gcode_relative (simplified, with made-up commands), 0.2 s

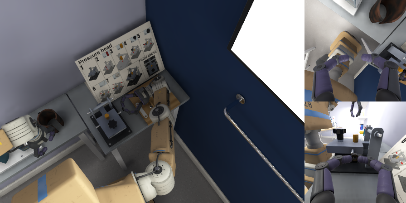R 439 -278 902, -19 98 -5, 98 19 -1, 12, tips 0 -15 130, 0 13 131. L 367 75 1025, 0 0 -100, 70 -71 0, 27, tips 0 22 130, 0 -21 131. Base. Camera -68 -207 2080, 37 -17 -91, -42 -91 0

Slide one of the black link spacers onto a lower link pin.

T1 G91 G1 X-3.4 Y-0.8 Z1.6 A1.5 B-0.1 C-0.3 S0.0
T2 G91 G1 X-0.3 Y-0.5 Z0.2 A0.0 B0.0 C0.0 S27.4
